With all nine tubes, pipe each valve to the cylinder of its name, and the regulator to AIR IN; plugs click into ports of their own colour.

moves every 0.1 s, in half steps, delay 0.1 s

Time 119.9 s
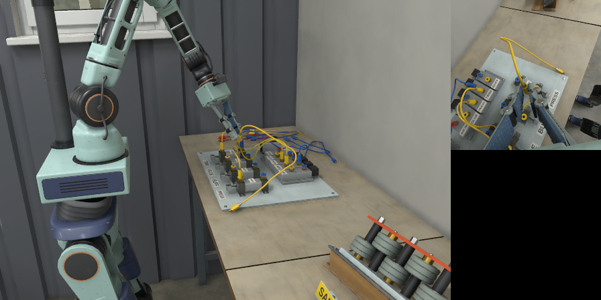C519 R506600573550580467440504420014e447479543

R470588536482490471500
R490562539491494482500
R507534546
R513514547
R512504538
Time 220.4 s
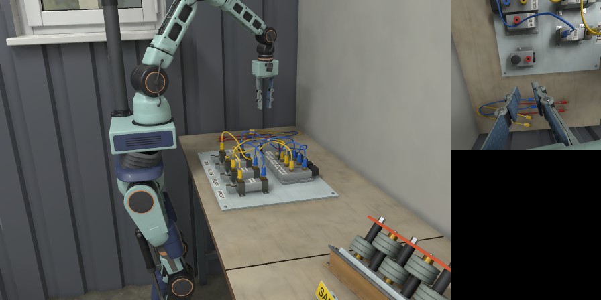C519 R541600679497600506410500456029e480485633

R504550614525440520500
R504552614523440524500
R505552610521442524500
R504546592515452521500
R500540573510464516500
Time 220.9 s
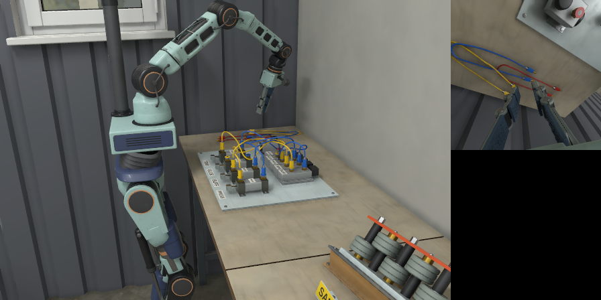C519 R541612709470594517448499415029e502511643

R500536561508470513500
R498540548506476511500
R496544536505482509500
R497532520503490507500
R499514508
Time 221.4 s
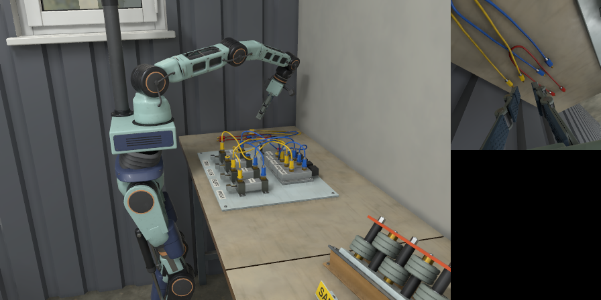C519 R541623725454588512474500404029e508546658

hold
hold
R491518503498500498500
R479538507499500496500
R468550509499502494500
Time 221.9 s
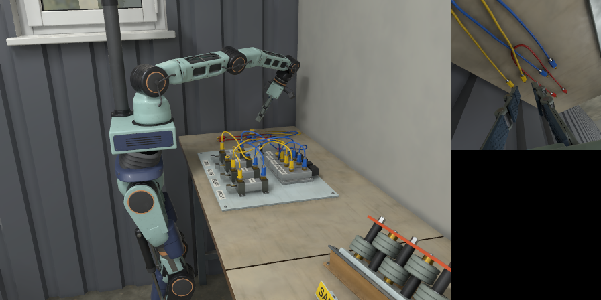C519 R540626726453588512475500403029e508551660

R468554509499502494500
R474550508499502494500
R483542507
R489532504
R492524501
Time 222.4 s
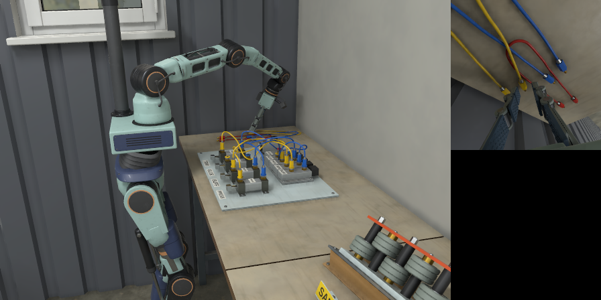C519 R532639728458590512474500403029e506545660

R496512499
hold
hold
R502500500500500500472
hold
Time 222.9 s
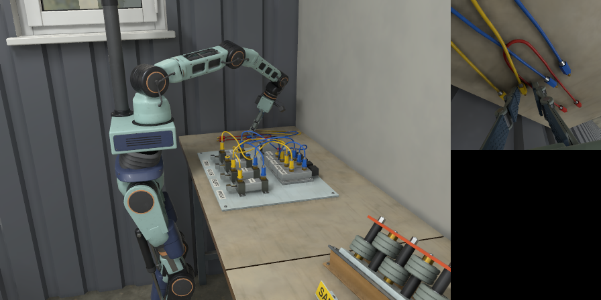C519 R531642728458590512474500403029e506546660

hold
hold
hold
hold
hold
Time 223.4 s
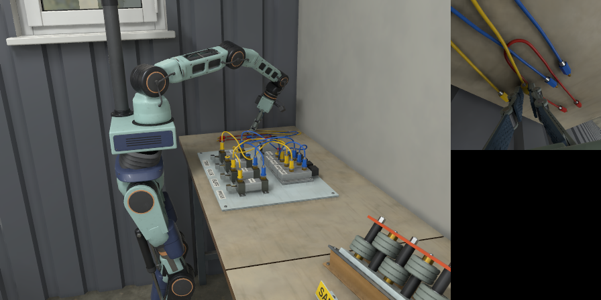C519 R532642728458590512474500403014e506546660

hold
R500478500
R502452498499500496500
R507422495498500489500
R511402492494500485500
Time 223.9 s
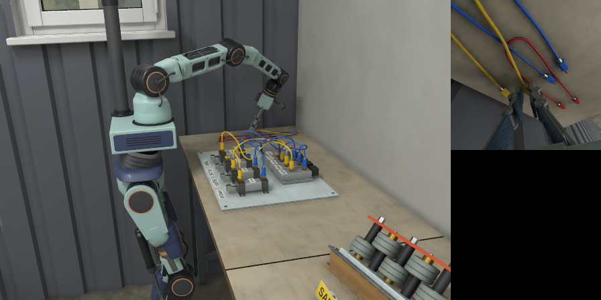C519 R532638728459590512474500404014e506541660

R516386488493500481500
R516378486494500477500
R517378484494500475500
R517378484492498474500
R517380484492500476500
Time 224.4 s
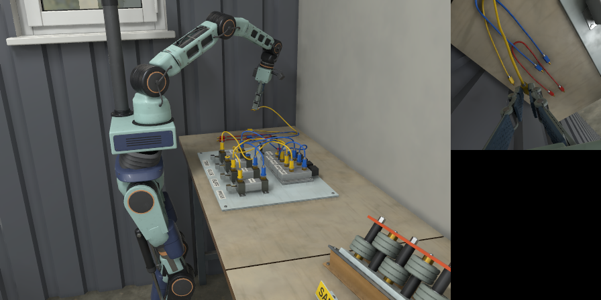C519 R536607725477597508473501404014e496515656

R516378486492500474500
R517380484492500474500
R516378486494500475500
R516378486494500475500
R516378486492500474500
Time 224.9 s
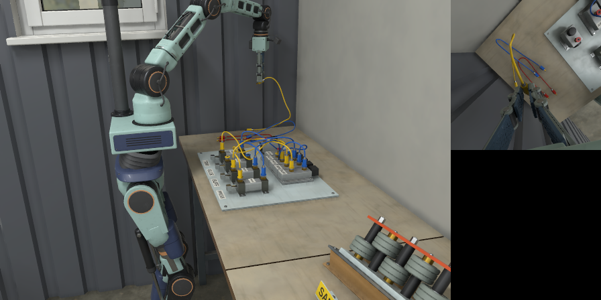C519 R540574721501600502474502404014e483498653

R516378486492500474500
R514382486492500474500
R514398488494500477500
R511420492495500481500
R507458495
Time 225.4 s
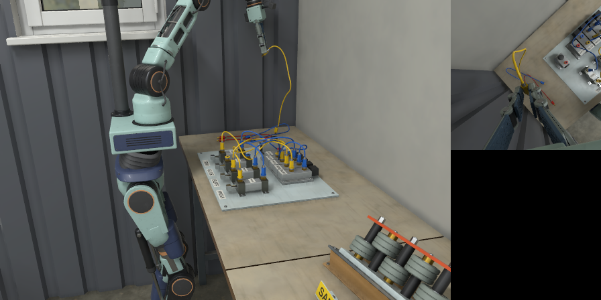C519 R544543717524597496474502403014e474492652

R502488498
R502500500
hold
hold
hold
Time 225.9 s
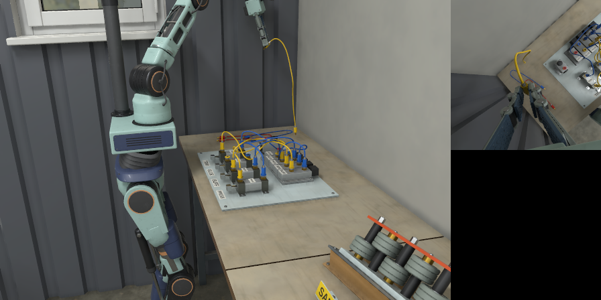C519 R545537716528596495474502403014e474492653

hold
hold
hold
hold
hold
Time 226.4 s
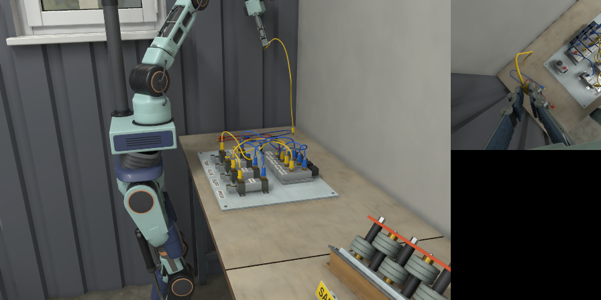C519 R545537716528596495474502403014e474492653

hold
hold
hold
hold
hold
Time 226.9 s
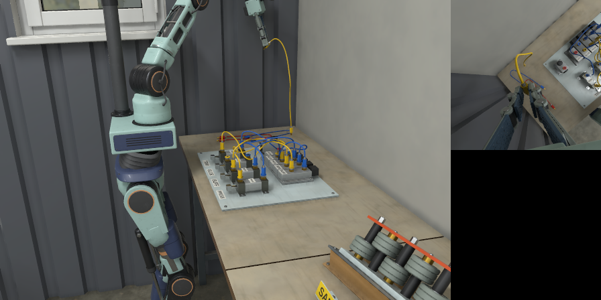C519 R545537716528596495474502403014e474492653

hold
hold
hold
hold
hold
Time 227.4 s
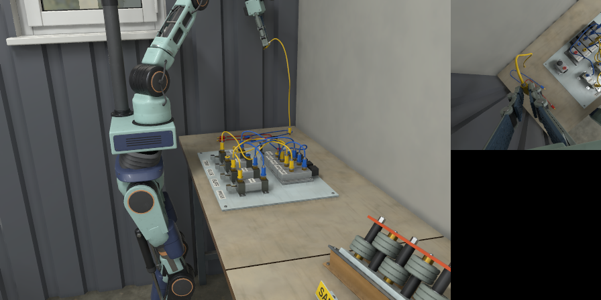C519 R545537716528596495474502403014e474492653

hold
hold
hold
hold
hold
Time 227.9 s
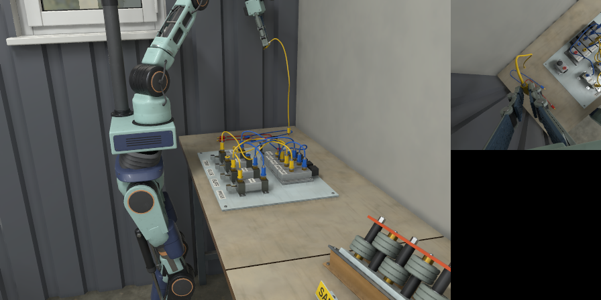C519 R545537716528596495474502403014e474492653

hold
hold
hold
hold
hold
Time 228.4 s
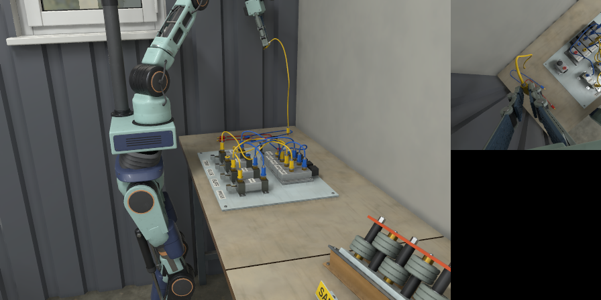C519 R545537716528596495474502403014e474492653

hold
hold
hold
hold
hold
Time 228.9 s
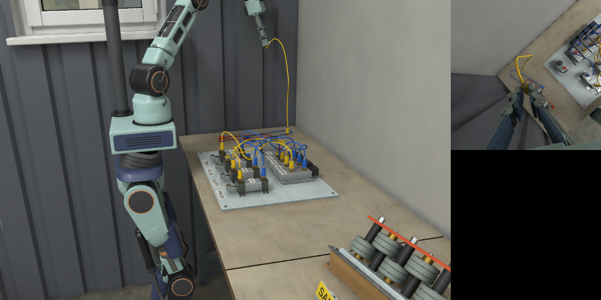C519 R545537716528596495474502403014e474492653

hold
hold
hold
hold
hold
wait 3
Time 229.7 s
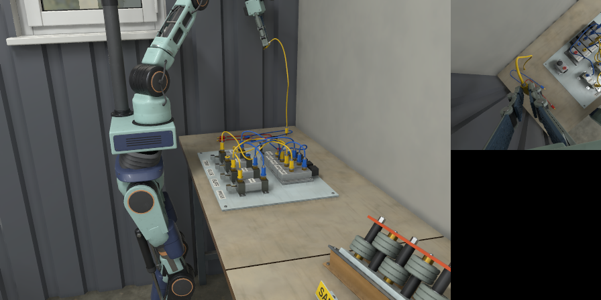C519 R545537716528596495474502403014e474492653

R506510485498514489500e488486488
R511522467493528479500e476476484
R507536455490544476500e472482496
R500552447489558480500e478498513
R489572444494570489500
